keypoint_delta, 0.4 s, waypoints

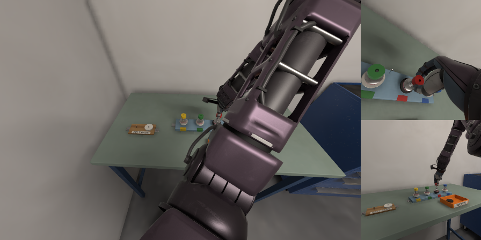R 195 419 443, 0 100 0, 42 0 91, 20, tips 12 22 104, 20 54 105, 5 55 105, -8 36 47, -18 35 43. Base. Head -61 46. Camera 1370, 0 72 69, 100 0 0

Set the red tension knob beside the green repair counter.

R494480535509500514492500489t500510497i499495498m500492497r500500500l500500500 B500500500
